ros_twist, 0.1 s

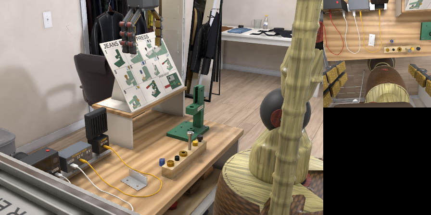R 449 61 464, 0 0 -100, 0 -100 0, 132. Base. Camera -166 879 668, 52 -77 -36, -83 -56 0

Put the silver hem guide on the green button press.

twist: {linear: {x: -0.001, y: 0.007, z: -0.130}, angular: {x: 0.00, y: 0.00, z: 0.00}}
gripper: {position: 0.092}
cmd_vel: {linear: {x: 0.000, y: 0.000}, angular: {z: 0.00}}
